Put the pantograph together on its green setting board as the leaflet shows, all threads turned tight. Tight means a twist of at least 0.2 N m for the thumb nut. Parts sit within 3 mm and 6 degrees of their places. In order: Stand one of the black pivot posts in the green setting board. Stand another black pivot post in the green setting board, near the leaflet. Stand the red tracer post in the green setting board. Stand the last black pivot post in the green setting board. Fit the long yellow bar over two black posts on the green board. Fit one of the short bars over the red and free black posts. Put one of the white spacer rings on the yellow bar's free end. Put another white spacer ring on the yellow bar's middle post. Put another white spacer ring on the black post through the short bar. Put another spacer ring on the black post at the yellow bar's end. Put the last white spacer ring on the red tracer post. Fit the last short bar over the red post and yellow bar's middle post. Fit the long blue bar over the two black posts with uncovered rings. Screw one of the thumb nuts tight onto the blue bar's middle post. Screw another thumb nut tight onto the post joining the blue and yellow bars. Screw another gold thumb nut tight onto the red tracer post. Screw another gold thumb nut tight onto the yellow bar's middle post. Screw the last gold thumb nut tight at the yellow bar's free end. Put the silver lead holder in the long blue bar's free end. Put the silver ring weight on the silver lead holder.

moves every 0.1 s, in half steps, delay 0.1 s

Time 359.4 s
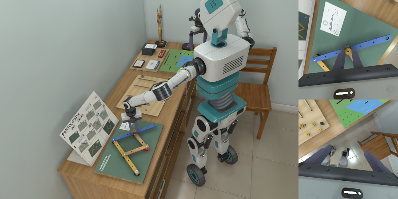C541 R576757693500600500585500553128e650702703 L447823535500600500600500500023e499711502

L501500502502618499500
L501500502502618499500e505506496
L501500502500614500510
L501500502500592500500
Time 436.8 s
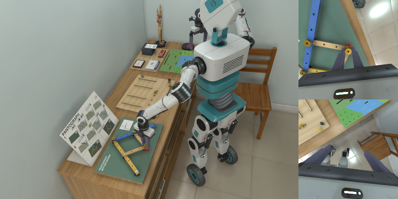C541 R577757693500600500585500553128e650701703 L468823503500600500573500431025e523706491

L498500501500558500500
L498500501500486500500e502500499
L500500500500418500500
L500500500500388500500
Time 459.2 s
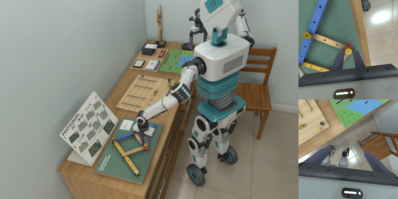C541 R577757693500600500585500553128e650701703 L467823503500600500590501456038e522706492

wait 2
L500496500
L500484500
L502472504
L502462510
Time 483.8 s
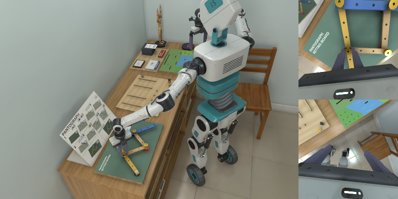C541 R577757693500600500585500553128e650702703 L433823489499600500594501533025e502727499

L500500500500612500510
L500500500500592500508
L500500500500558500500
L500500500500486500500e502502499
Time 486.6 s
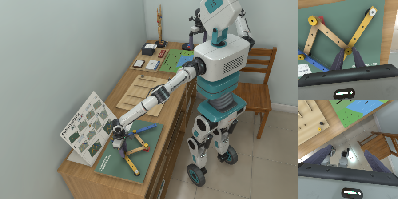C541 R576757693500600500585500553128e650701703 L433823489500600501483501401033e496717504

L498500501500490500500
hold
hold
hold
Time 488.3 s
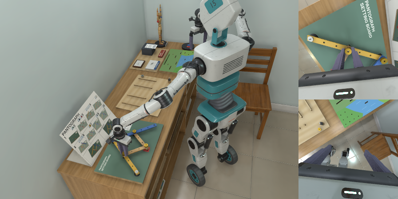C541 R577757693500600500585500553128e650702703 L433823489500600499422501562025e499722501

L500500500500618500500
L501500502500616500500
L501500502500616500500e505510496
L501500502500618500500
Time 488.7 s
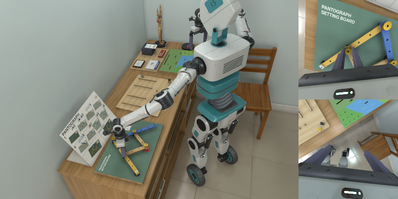C541 R576757693500600500585500553128e650702703 L433823489500600499500501600025e501724500

L501500502502618499500e509514496
L501500502501616497500
L501500502499616498500
L501500502500618500500e501510497
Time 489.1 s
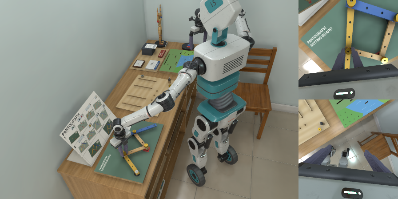C541 R576757693500600500585500553128e650702703 L433823489499600499578501562025e502726499

L500500500502618499500
L500500500502612499510
L501500502500592500509e504510498
L501500502500558500500
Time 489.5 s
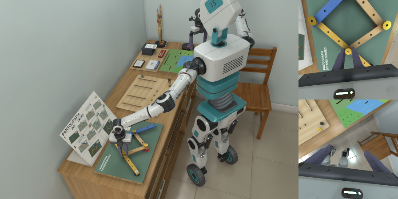C541 R577757693500600500585500553128e650702703 L433823489499600500598501479025e503728499

L500500500500486500500
L501500497499416498500
L500500500500388500500e498492501
L500500500500384500500
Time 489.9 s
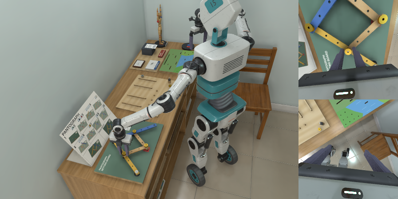C541 R577757693500600500585500553128e650702703 L433823489500600500599500485034e502728499

L500500500500382500500
L500500500500382500500e498496501
L500500500500384500500
L499500498500384500500
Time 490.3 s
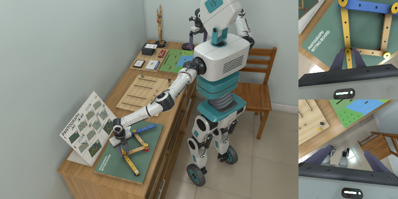C541 R577757693500600500585500553128e650702703 L433824490500600500565500576034e502726499

L499500498498382501500e493492503
L500500500500382500500
L501500502500384500500
L500500500500384500500e493494503
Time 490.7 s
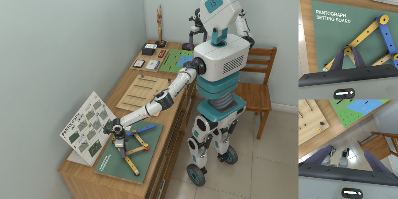C541 R576757693500600500585500553128e650702703 L433823489500600500492500600034e501725500

L500500500500384500500
L502500499500382500500
L500500500500382500500e494492502
L500500500500384500500
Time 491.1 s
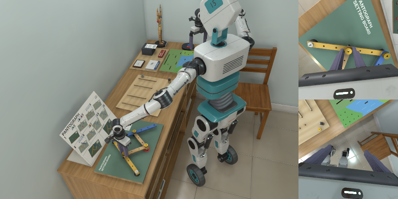C541 R576757693500600500585500553128e650702703 L433823489501600500411501547034e499722501

L501500502500384500500
L501500502499384498500e495494504
L498500501499384498500
L499500498500382500500
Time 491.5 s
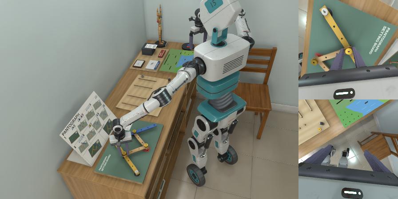C541 R577757693500600500585500553128e650702703 L433823490501600500408501460034e497720502

L502500499500382500500
L501500502500388500486e495490504
L498500501500410500500
L500500500500434500500
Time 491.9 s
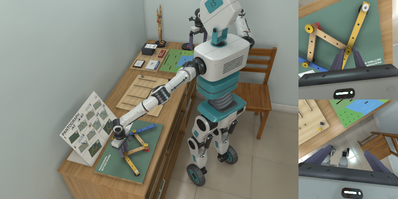C541 R577757693500600500585500553128e650702703 L433823490500600501462501407034e496718503

L500500500500464500500
hold
hold
hold
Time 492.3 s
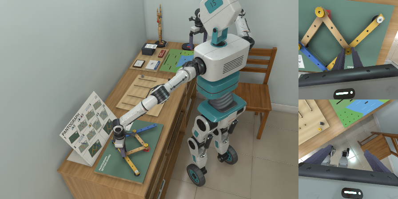C541 R577757693500600500585500553128e650702703 L433824489500600501493501400024e496717504

L500500500500500500494
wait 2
L500500500500550500500
L500500500500600500500e506512493
L500500500500616500500
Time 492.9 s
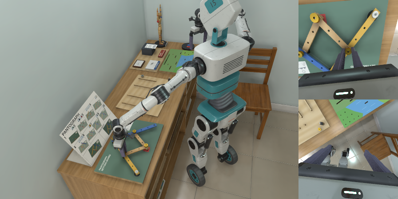C541 R576757693500600500585500553128e650702703 L433824489500600500467501406024e496717504

L500500500500616500500e508514492
L501500502500616500500
L501500502500618500500
L501500502502618499500e510516492
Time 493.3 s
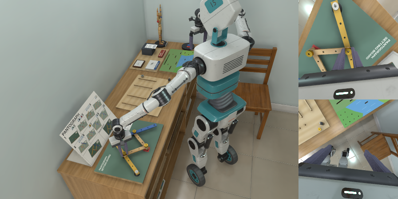C541 R576757693500600500585500553128e650702703 L433824489501600499406500467024e497720502

L501500502502616499500
L501500502502616499500
L501500502502618499500
L501500502502618499500e509512496
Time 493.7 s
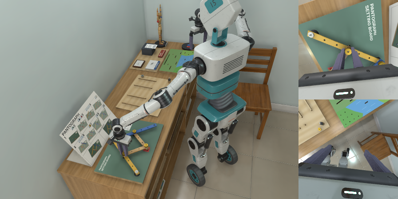C541 R577757693500600500585500553128e650702703 L433824489501600499415501553024e499722501

L501500502500616500500
L501500502500616500500
L503500501502618499500e507510495
L503500501502618499500
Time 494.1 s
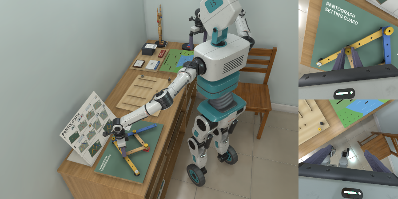C541 R577757693500600500585500553128e650702703 L433824489500600499489501599024e500724500

L503500501502616499500e507516495
L500500500501616497500
L500500500499618498500
L502500499500618500500e507506497
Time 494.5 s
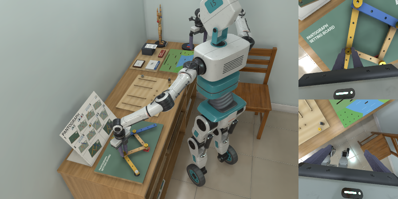C541 R576757693500600500585500553128e650702703 L433824490499600499578501562024e502726499

L502500499500616500500
L500500500500616500500e506514498
L500500500499614498510
L500500500499592498500
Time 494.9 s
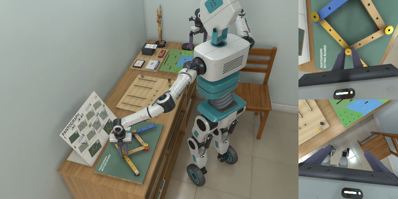C541 R577757693500600500585500553128e650702703 L433824490499600500598501479024e503729499

L500500500500558500500
L500500500500488500500
L500500500500420500500e500496500
L500500500500390500500
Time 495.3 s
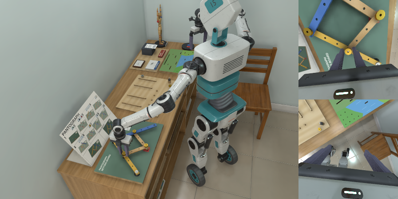C541 R577757693500600500585500553128e650702703 L433824490499600500596501473034e503728499

L500500500500386500500e498496501
L500500500500388500500
L500500500500386500500
L500500500500386500500e494494502
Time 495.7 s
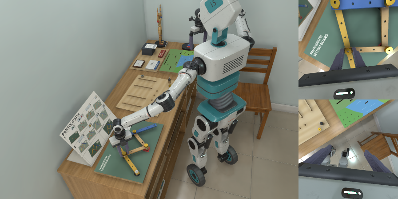C541 R577757693500600500585500553128e650702703 L433824489499600500583501556034e502727499

L500500500500386500500
L502500499500386500500
L500500500500388500500e493496503
L500500500500388500500
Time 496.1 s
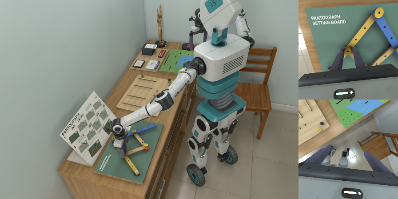C541 R577757693500600500585500553128e650702703 L433824489500600499510501599034e501725500

L500500500500390500486
L500500500500410500500
L500500500500436500500e496498502
L500500500500466500500
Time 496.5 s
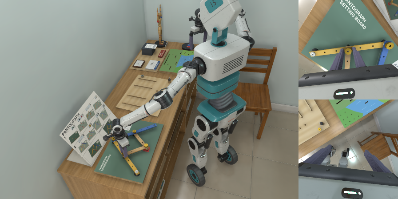C541 R577757693500600500585500553128e650702703 L433824489500600500437501577026e499723501

hold
hold
L500500500500502500491
hold
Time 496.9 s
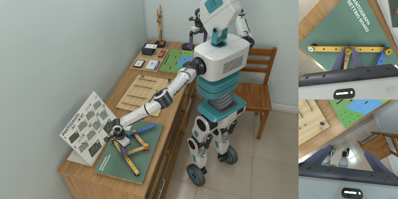C541 R577757693500600500585500553128e650702703 L433824489500600500433501574025e499724501

L500500500500500500500
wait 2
L500500500500526500500
L500500500500552500500
L500500500500560500500
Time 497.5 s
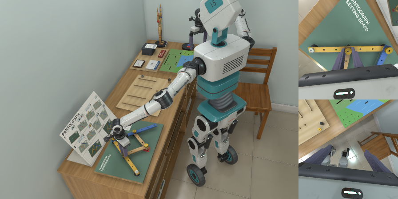C541 R577757693500600500585500553128e650702703 L433824489500600500439501580025e499724501

L500500500500560500500e507508497
L500500500500566500500
L500500500500570500500
L500500500500572500500
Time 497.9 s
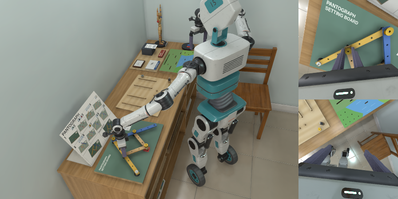C541 R576757693500600500585500553128e650702703 L433824489500600499483501599025e500725500

L500500500500570500500
L500500500500554500500e503510497
L500500500500534500504
L500500500500526500500
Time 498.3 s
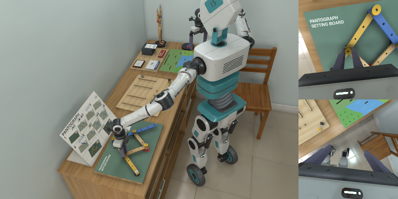C541 R577757693500600500585500553128e650702703 L433824489500600499534501594024e501726499

L500500500500524500500
L499500503500524500500
L499500503500526500500
L499500503500526500500
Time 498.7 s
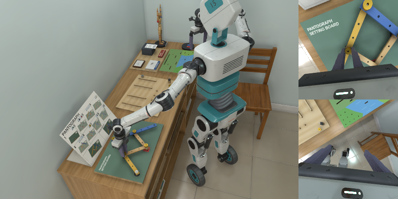C541 R576757693500600500585500553128e650702703 L433824489500600499548501588024e501726499

L501500502500526500500
L500500500500490500500
L500500500500480500500
hold
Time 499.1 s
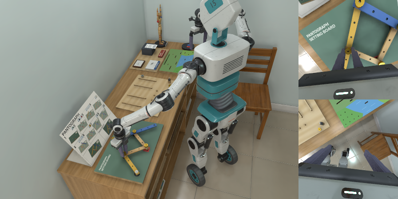C541 R577757693500600500585500553128e650702703 L433824489500600499556501583024e501726499

hold
hold
L500500500500532500500
L500500500500564500500
L501500502500578500500e509508496
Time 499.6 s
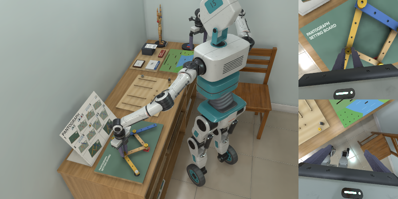C541 R576757693500600500585500553128e650702703 L433824489500600499561501579024e501726500

L501500502500580500500
L501500502500580500500
L501500502500576500490
L501500502500564500490
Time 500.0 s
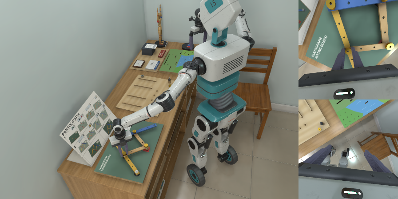C541 R576757693500600500585500553128e650702703 L433824489499600499597502525025e502727499

L502500499499550498500e502510499
L502500499499528498500
L500500500500510500494
hold
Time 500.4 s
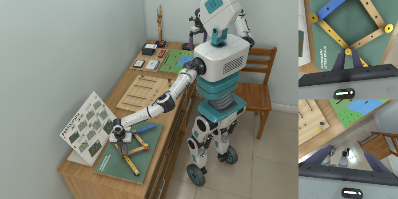C541 R577757693500600500585500553128e650702703 L433824489499600499600501495024e503728499

hold
hold
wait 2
L502500499500500500515
hold
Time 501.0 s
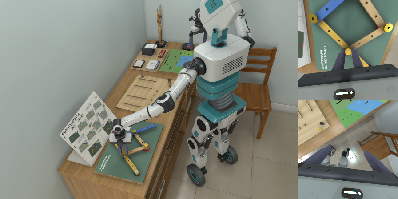C541 R576757693500600500585500553128e650702703 L433824489499600499600501495034e503728499

L500500500
hold
L500494500
L500484500
L501472502
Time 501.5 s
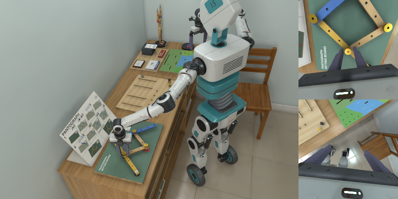C541 R576757693500600500585500553128e650702703 L433823489499600499600501495039e503728498

L503462507
L511464521
L519474540
L531486563502498499500
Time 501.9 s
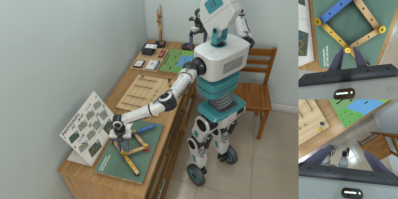C541 R577757693500600500585500553128e650702703 L435815493499600499600501495039e507723496

L541496587e527484487
L547500602500496500500e523490488
L552500608
L553502612501496497500
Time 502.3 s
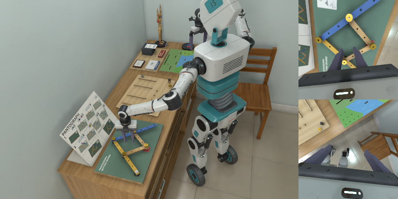C541 R577757693500600500585500553128e650701703 L443814510499600499600501497039e512720494

L553502612e495492504
L552500615504498498500e486500508
L554498614502496499500e482502508
L554498614502496499500e468504516
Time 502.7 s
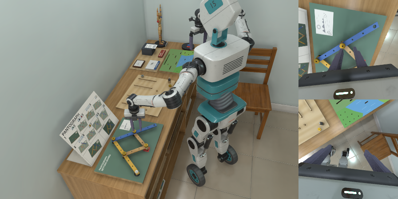C541 R577757693500600500585500553128e650703703 L454815535499600499600501499039e511718494

L554502614501496497500
L553502612501496497500
L553500612502496499500
L553500612502496499500e432520550
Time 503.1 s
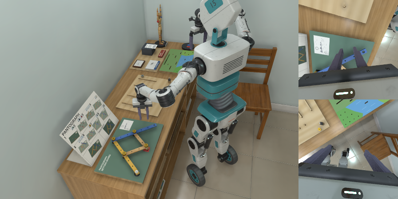C541 R576757693500600500585500553128e650702703 L468814563499600499600501502039e498719502

L553500612
L552500615501496497500
L552500615
L553500612502496499500
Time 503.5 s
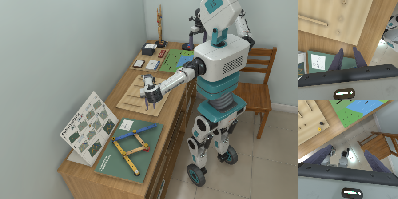C541 R576757693500600500585500553128e650702703 L478814585500600500600500504039e484722514

L553500612502496499500
L553500612502496499500
L553500612502496499500e460512632
L553500612500496500500e472508640
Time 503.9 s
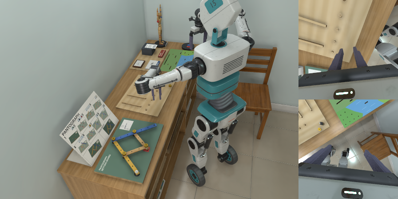C541 R576757693500600500585500553128e650702703 L490814610500600500600500507039e470727540

L552498615
L554498614502498499500
L553500612502496499500
L553500610503496501500
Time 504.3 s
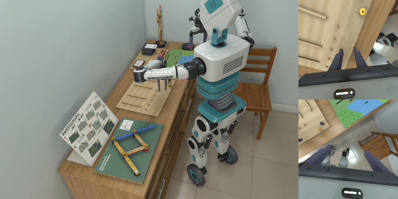C541 R576757693500600500585500553128e650702703 L502814635500600499600500510039e467729572

L552500608
L545502598502498499500
L538504580502496499500e536504576
L526508556e528504551
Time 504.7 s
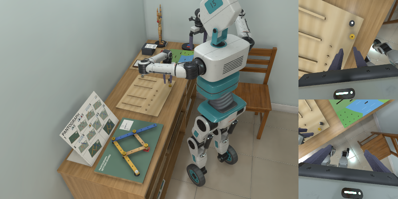C541 R577757693500600500585500553128e650702703 L515815661500600499599500513039e476732601

L514512533e515506524
L504514516
L500512504
L500508500
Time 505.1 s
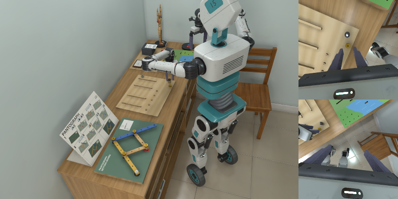C541 R577757693500600500585500553128e650702703 L518817667500600500599500514039e479734605

hold
hold
L499516498
L499532498
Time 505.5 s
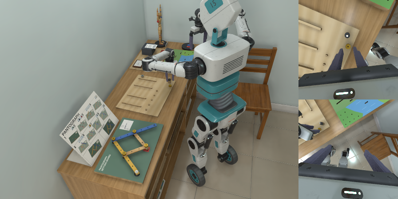C541 R577757693500600500585500553128e650702703 L518818667500600500599500514039e479734605

L497546499
L498550501
L500546500
L500536500
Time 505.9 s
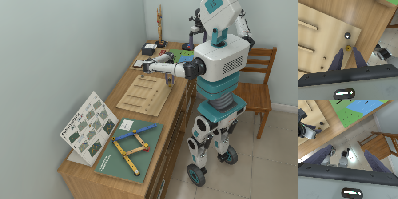C541 R576757693500600500585500553128e650702703 L517828667500600500599500513039e480740606

L500524500
L498512501
L500504500
hold
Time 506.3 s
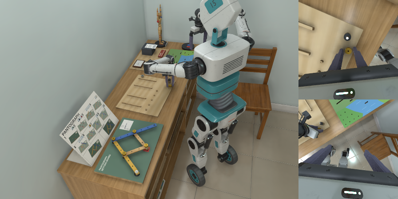C541 R577757693500600500585500553128e650702703 L517833667500600500599500513039e481741606

hold
L500500500500500500481
hold
hold
hold
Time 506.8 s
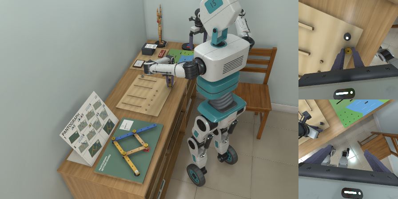C541 R577757693500600500585500553128e650702703 L517833667500600500599500513025e481741606

hold
hold
L500490500500500500492
L500476500
L500458500
